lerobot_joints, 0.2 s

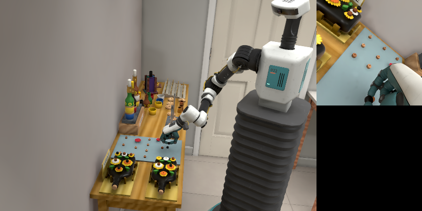R joints -33 35 115 -8 -73 88, 251 -451 59, 0 0 -100, 45 -89 0, 3, tips 17 34 106, 18 58 108, 7 44 63, -10 42 57, -22 41 51. Torso joints 426. Base. Camera 1440 233 977, -75 -48 -45, -55 83 4
{"j1.pos": -33.2, "j2.pos": 35.5, "j3.pos": 114.7, "j4.pos": -8.3, "j5.pos": -72.9, "j6.pos": 87.9, "grip.pos": 3, "thumb_x.pos": 17.4, "thumb_y.pos": 33.6, "thumb_z.pos": 106.3, "index_x.pos": 18.4, "index_y.pos": 58.1, "index_z.pos": 107.8, "middle_x.pos": 6.6, "middle_y.pos": 44.3, "middle_z.pos": 63.0, "ring_x.pos": -9.7, "ring_y.pos": 41.5, "ring_z.pos": 56.6, "little_x.pos": -21.8, "little_y.pos": 41.4, "little_z.pos": 51.2, "t1.pos": 425.7, "forward.pos": 0.0, "left.pos": 0.0, "turn_left.pos": 0.0}

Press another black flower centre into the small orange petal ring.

{"j1.pos": -21.2, "j2.pos": 26.9, "j3.pos": 113.9, "j4.pos": -11.1, "j5.pos": -80.7, "j6.pos": 76.9, "grip.pos": 0, "thumb_x.pos": 17.9, "thumb_y.pos": 37.5, "thumb_z.pos": 104.4, "index_x.pos": 18.9, "index_y.pos": 54.4, "index_z.pos": 106.0, "middle_x.pos": 6.6, "middle_y.pos": 44.7, "middle_z.pos": 62.6, "ring_x.pos": -9.8, "ring_y.pos": 41.6, "ring_z.pos": 56.5, "little_x.pos": -21.3, "little_y.pos": 41.0, "little_z.pos": 51.1, "t1.pos": 425.7, "forward.pos": 0.0, "left.pos": 0.0, "turn_left.pos": 0.0}
